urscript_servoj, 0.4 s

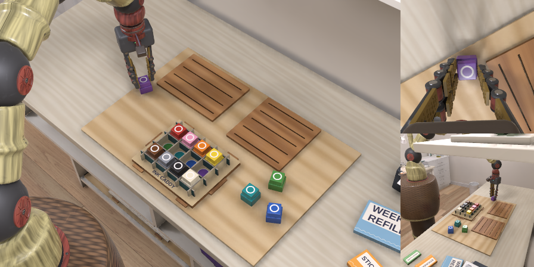R joints 4 39 32 68 0 41 -35, 705 -40 881, 0 0 -100, 52 -85 0, 33. Torso joints 305. Base. Camera -449 -526 2109, 61 18 -77, 20 -98 -7
servoj([0.0621, 0.6775, 0.5549, 1.1883, 0.0039, 0.7119, -0.6125])
rq_move(192)
set_torso([0.305])
set_base([0.000, 0.000, 0.0000])

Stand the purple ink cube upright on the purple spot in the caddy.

servoj([0.0627, 0.6663, 0.5522, 1.1940, 0.0028, 0.7212, -0.6121])
rq_move(209)
set_base([0.000, 0.000, 0.0002])
